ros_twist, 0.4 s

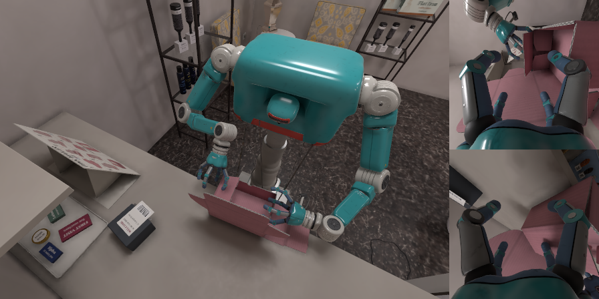R 395 -163 956, 67 3 -74, 2 100 6, 98, tips 0 -55 123, 55 0 123, 0 57 123, -54 0 123. L 387 78 976, 0 -100 -6, -67 5 -74, 97, tips 0 55 123, 54 0 123, 0 -55 123, -54 0 123. Base. Camera 745 63 1696, -56 -27 -79, -44 90 1

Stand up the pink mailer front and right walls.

right_twist: {linear: {x: 0.013, y: 0.027, z: -0.004}, angular: {x: -0.29, y: 0.01, z: 0.34}}
right_gripper: {position: 0.104}
right_thumb: {thumb_x: 0.000, thumb_y: 0.000, thumb_z: 0.000}
right_index: {index_x: 0.000, index_y: 0.000, index_z: 0.000}
right_middle: {middle_x: 0.000, middle_y: -0.003, middle_z: 0.000}
right_ring: {ring_x: 0.000, ring_y: 0.000, ring_z: 0.000}
left_twist: {linear: {x: 0.000, y: 0.000, z: 0.000}, angular: {x: 0.00, y: 0.00, z: 0.00}}
left_gripper: {position: 0.097}
left_thumb: {thumb_x: 0.000, thumb_y: -0.005, thumb_z: -0.001}
left_index: {index_x: 0.000, index_y: 0.000, index_z: 0.000}
left_middle: {middle_x: 0.000, middle_y: 0.000, middle_z: 0.000}
left_ring: {ring_x: -0.005, ring_y: 0.000, ring_z: 0.000}
cmd_vel: {linear: {x: 0.000, y: 0.000}, angular: {z: 0.000}}
